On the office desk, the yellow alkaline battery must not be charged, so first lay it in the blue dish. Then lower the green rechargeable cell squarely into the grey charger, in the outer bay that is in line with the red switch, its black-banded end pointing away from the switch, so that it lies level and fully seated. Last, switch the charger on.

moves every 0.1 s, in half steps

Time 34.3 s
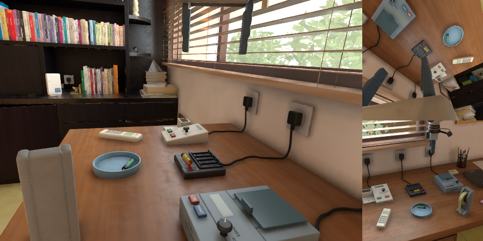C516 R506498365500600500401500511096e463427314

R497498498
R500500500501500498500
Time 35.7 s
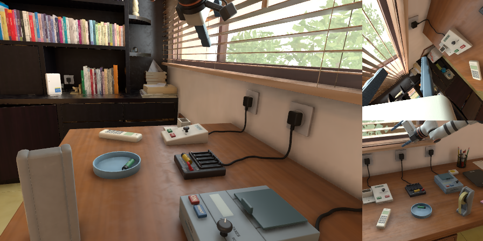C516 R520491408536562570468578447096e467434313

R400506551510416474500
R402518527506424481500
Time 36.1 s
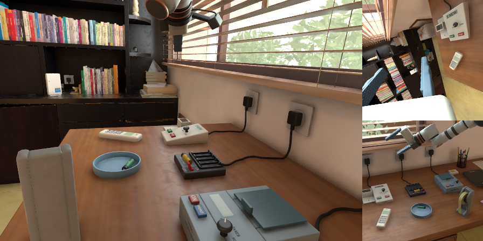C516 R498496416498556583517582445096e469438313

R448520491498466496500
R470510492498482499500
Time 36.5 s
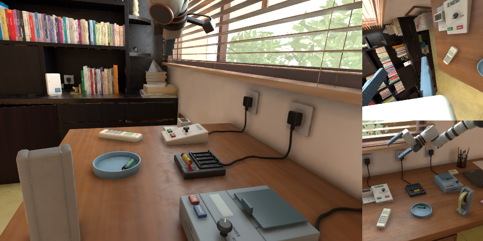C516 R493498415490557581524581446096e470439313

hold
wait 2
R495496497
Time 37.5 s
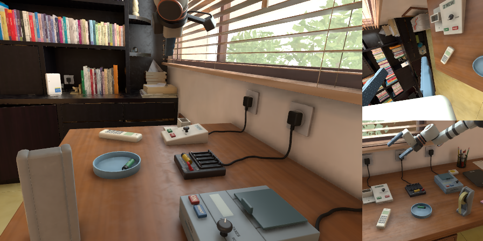C516 R494498412491562578526577441088e470440312

R517506461473502487500
R521510455468504484479
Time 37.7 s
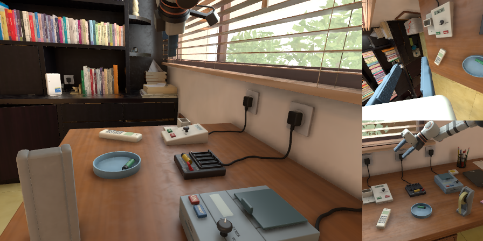C516 R496499408496571570529568433055e471440311

R521512450465504485500
R523512451465502485500
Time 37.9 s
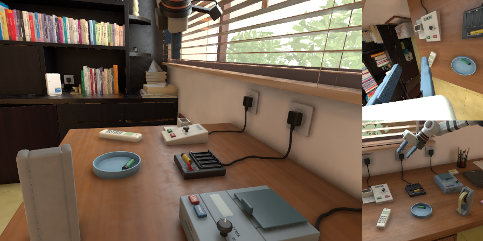C516 R498500404500577563531560426055e471439310

R523512451465502485500
R523512451463504484500
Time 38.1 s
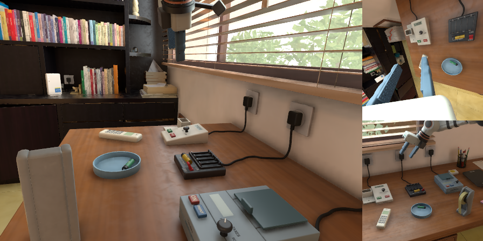C516 R502502398507586550534545418055e470438311

R522510453463504484500
R520510452463502484500
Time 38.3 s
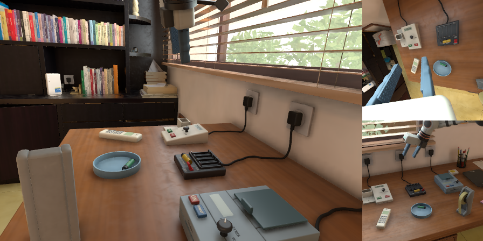C516 R505503393513592538535531412055e469437313

R519510454465502485500
R519512454465502485500
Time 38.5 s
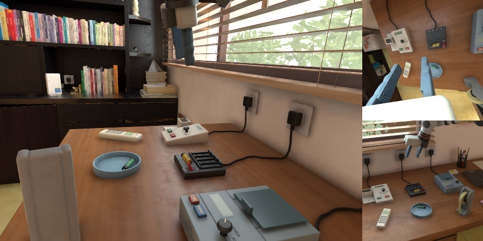C516 R507504389517594529535521409055e468437315

R517510457468502487500
R512506467475502491500
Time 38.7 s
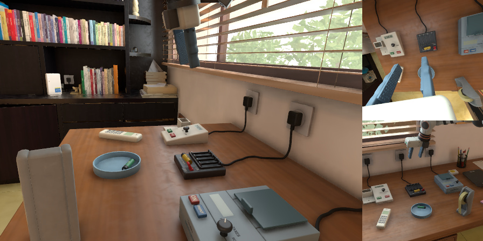C516 R510506384523596517535508407055e467438317

R506504481483500493500
hold
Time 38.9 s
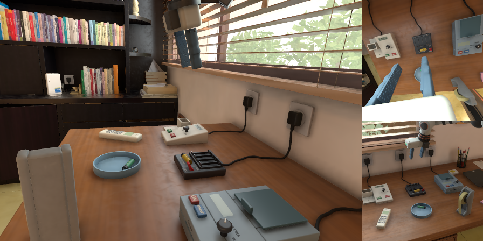C516 R511506382526596510535500406055e466439319

hold
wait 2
R497504498
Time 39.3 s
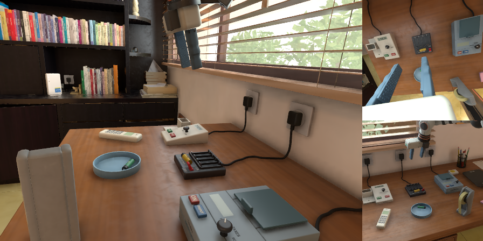C516 R511506382526596510535500406055e466439319

R498512496e500516500
R498524496e501530498
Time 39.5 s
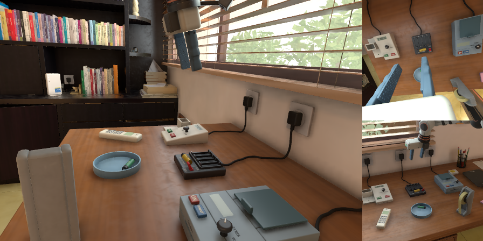C516 R511508382526596510535500406055e466440319

R497534498e500540500
R497542498e499544502
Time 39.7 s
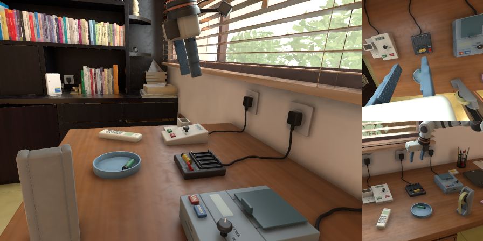C516 R511512382526596510535500406055e466444319

R497548498e501548503
R497550498e501550503
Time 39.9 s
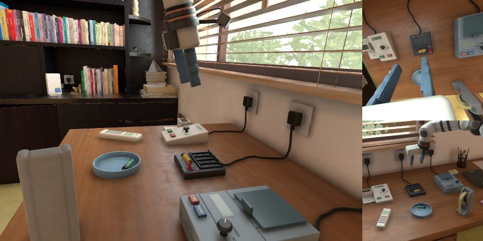C516 R511518382526596510535500406055e466449319

R498544499e502546501
R498538499e502542501
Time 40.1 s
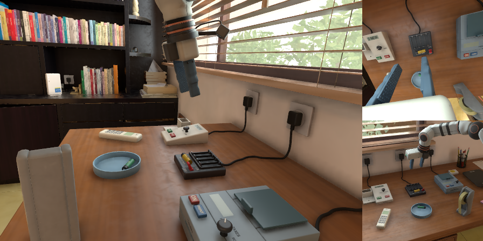C516 R511523382526596510535500406055e466454319

R498534496e500540500
R498536496e500542500
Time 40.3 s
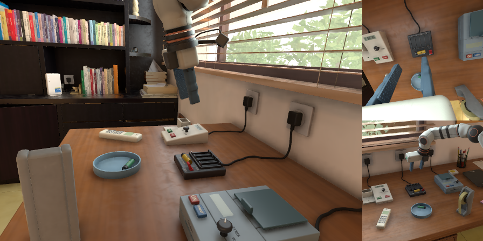C516 R511527382526596510535500406055e466458319

R497540498e500544500
R497542498e500544500
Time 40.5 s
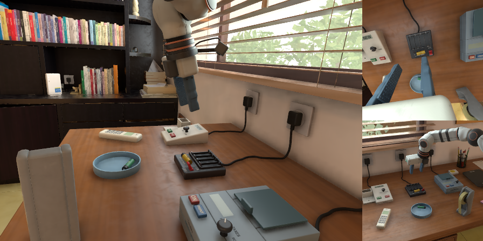C516 R511532382526596510535500406055e466463319

R497538498e500542500
R498536499e500542500
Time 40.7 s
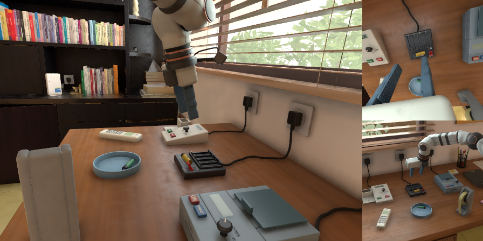C516 R511537382526596510535500406055e466467319

R498538499e499542502
R498536496e500540500
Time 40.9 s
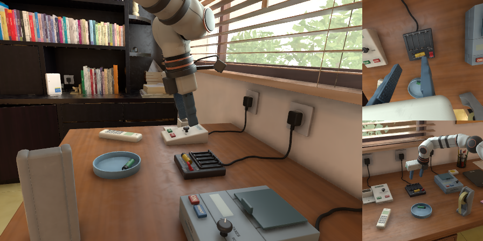C516 R511541382526596510535500406055e466472320

R498534496e500540500
R497536498e500542500
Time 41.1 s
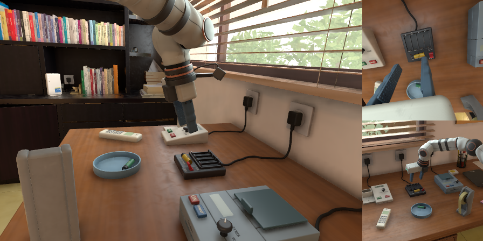C516 R511545382526596510535500406055e466476319

R498538499e499544502
R498538499e499544502
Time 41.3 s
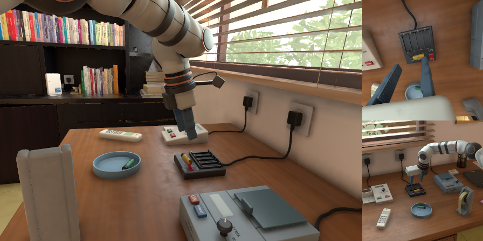C516 R511550382526596510535500406055e466481319

R498540499e500544500
R497536498e500542500
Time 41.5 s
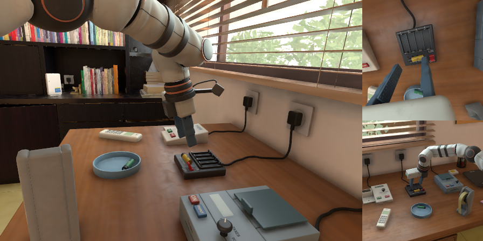C516 R511554382526596510535500406055e466485319

R498528496e500540500
R499518497e500530500
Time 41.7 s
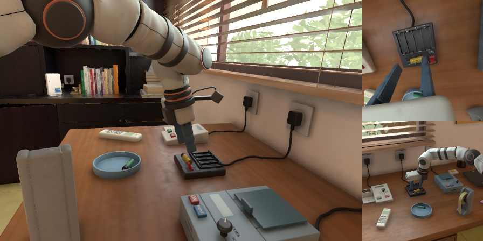C516 R511558382526596510535500406055e466490319

R498508499
hold
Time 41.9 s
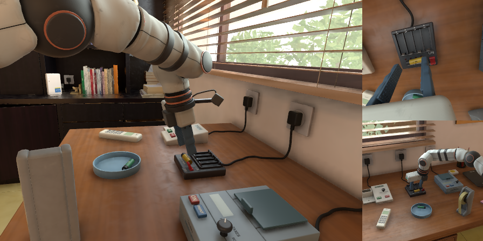C516 R511559382526596510535500406055e466491319

hold
hold
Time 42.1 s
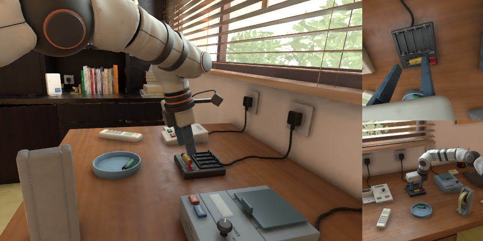C516 R511559382526596510535500406055e466491319

R499508497
R498516496
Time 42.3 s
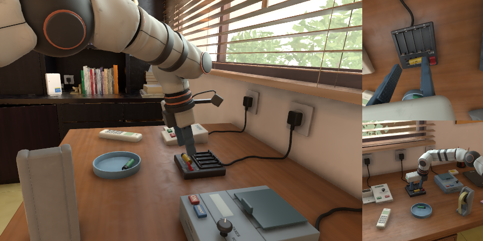C516 R511560382526596510535500406055e466491319

R497522498
R498524499
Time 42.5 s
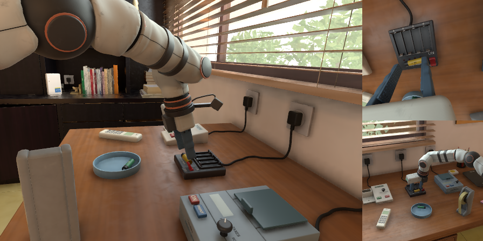C516 R511562382526596510535500406055e466492319

R498522499
R498516499
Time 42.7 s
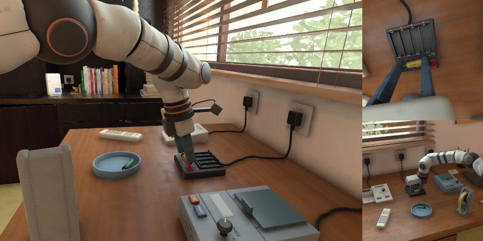C516 R511565382526596510535500406055e466493320

hold
hold
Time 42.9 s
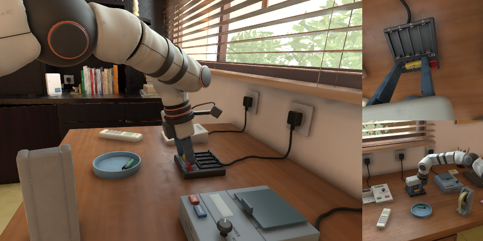C516 R511566382526596510535500406055e466494320

R497498498
hold
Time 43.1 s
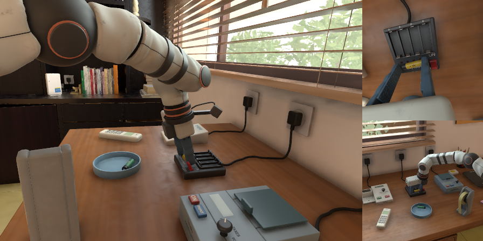C516 R511566382526596510535500406055e466494320

R499498497500500500490
R499498497
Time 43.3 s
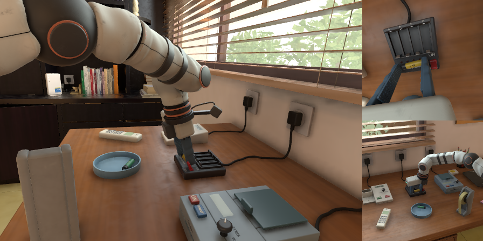C516 R511566382526596510535500406055e466494320

hold
hold
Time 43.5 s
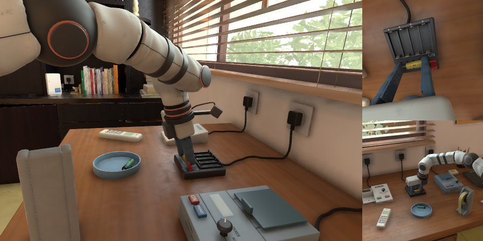C516 R511566382525596510535500406049e466494320

hold
hold
R497496498500500500495
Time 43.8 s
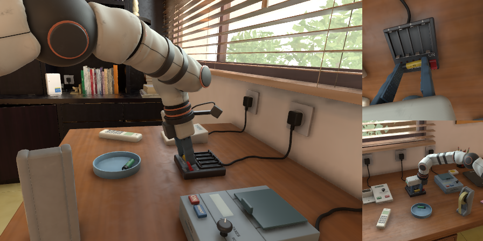C516 R511566382525596510535500406049e466494320

R497486498
R497472498
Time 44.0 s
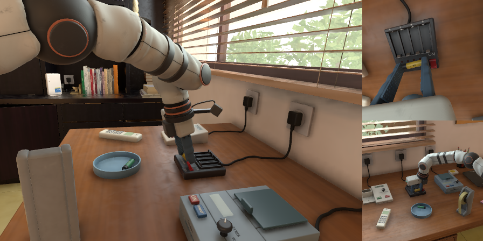C516 R511564382525596510535500406049e466493320

R492452498500504500500
R480440498501508503500
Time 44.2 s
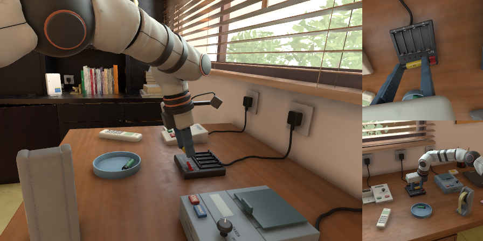C516 R510558382525596510533501406049e466491319

R456452496501514507500
R434476495501520510500
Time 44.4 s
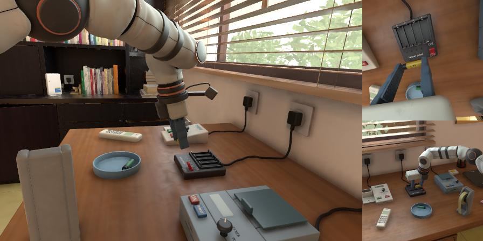C516 R504554381523597509528502404049e465487318

R422492495502526513500
R416498494501528514500
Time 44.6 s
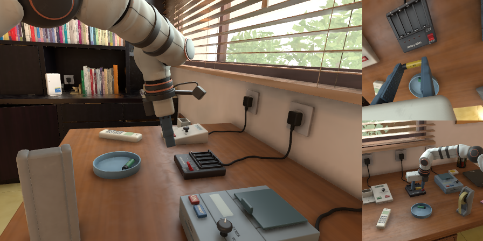C516 R496554381519598507517504402049e464484316

R414500493500530516500
R414500493500530516500
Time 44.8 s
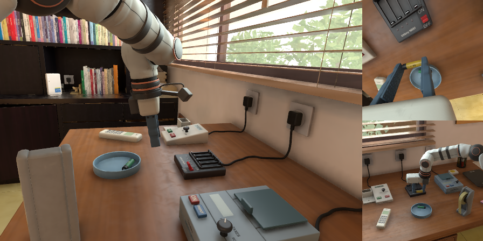C516 R487554380514599505506504400049e462481316

R415500496498528515500
R415502496499528513500
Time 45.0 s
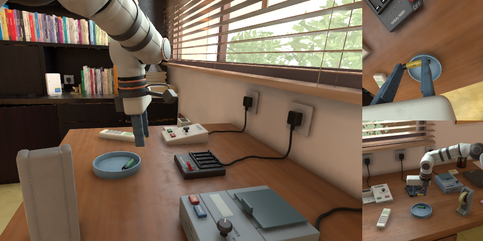C516 R477554380510599503495504400049e461478316

R415502496499530513500
R416504494497530514500
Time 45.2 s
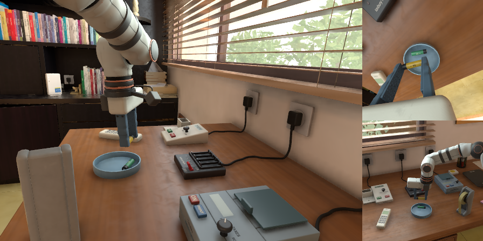C516 R468554379505600502483503401049e459476316

R431518496496524511500
R449534496498516508500
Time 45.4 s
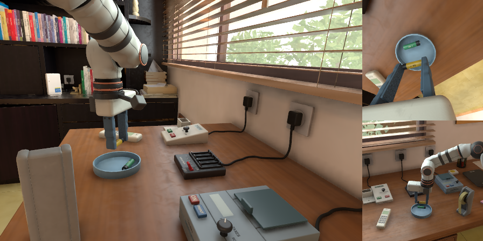C516 R462557379502600500475500403049e457475317

R471538498499510506500
R488530500501504503500
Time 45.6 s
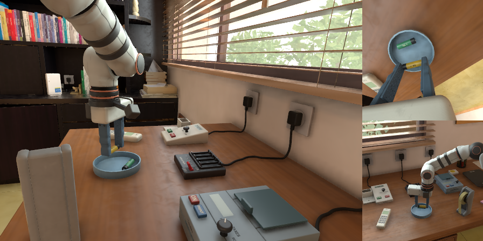C516 R459560378500600499473499404049e456476319

R496516500
hold
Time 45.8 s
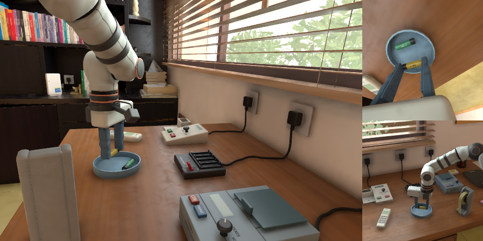C516 R459562379500600500472500404049e456476320

hold
hold
R501508498
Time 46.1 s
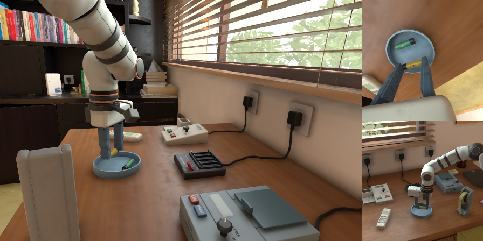C516 R459562379500600500472500404049e456476320

R501518498
R503526499
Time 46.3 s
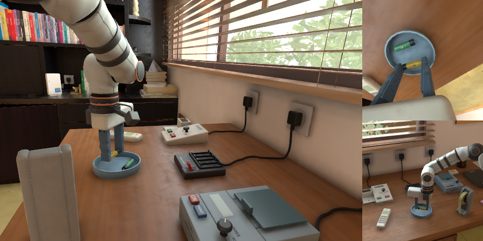C516 R459565378500600500472500404049e457477320

R503528499
R500522500
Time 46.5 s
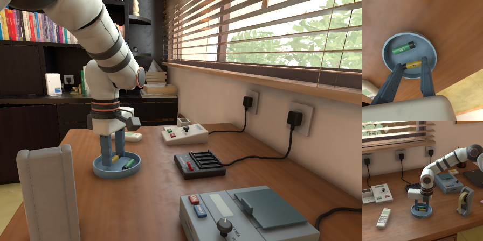C516 R460568379500600499472499404049e457479321

R498512499
hold
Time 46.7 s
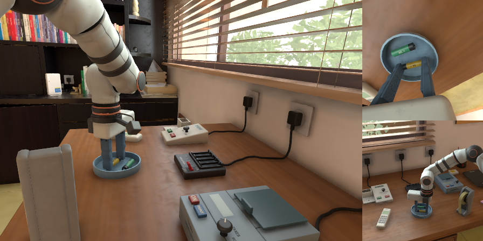C516 R460570379500600500472500404049e457480322

R498500499
hold
hold
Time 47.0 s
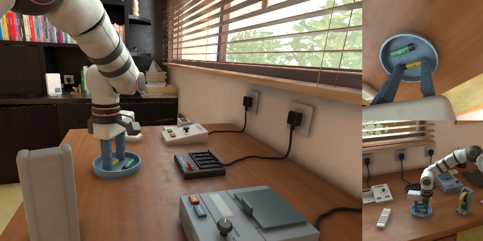C516 R460570379500600500472500404049e457480322

R498498499500500500510
R498498499500500500506
hold
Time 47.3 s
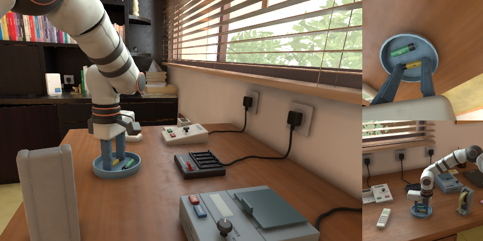C516 R460570379500600500472500404051e457480322

hold
R498496496
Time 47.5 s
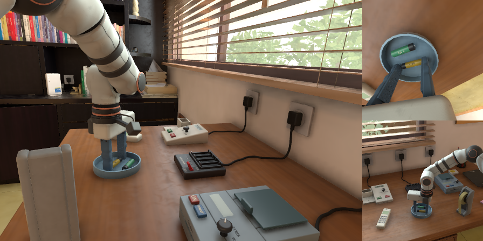C516 R460570379500600500472500404055e457480322

R496488495
R497480494
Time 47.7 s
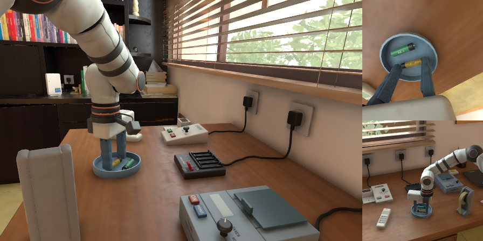C516 R460569378500600500472500404055e457479321

R498476495
R499474497
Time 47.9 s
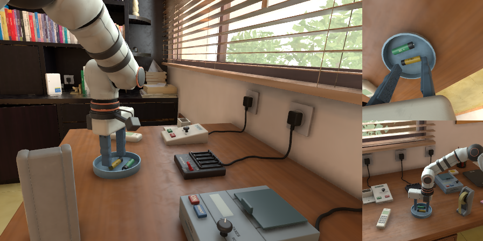C516 R460566378500600500472500404055e457478320

R498484499
hold
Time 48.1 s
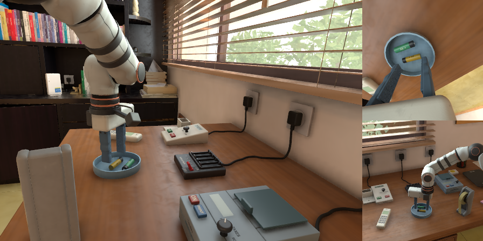C516 R460564378500600500472500404055e457477320

hold
hold
hold
